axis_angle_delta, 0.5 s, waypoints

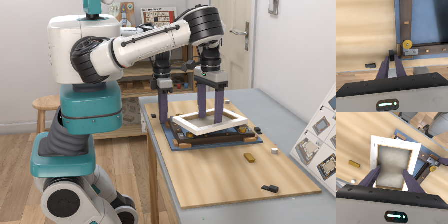R 425 -100 875, 0 -1 -100, -29 96 0, 83. L 307 106 810, 0 0 -100, 1 -100 0, 20. Base. Camera 18 -1316 1350, 20 92 -33, 98 -22 -3

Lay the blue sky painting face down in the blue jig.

right position: 1.9 6.0 -1.0; rotation: 0.02 -0.02 -1.00 19.6; gripper: 8.5
left position: -0.1 -0.1 -0.7; rotation: 0.89 0.45 -0.02 0.5; gripper: 0.0
base: 0.0 0.0 0.0
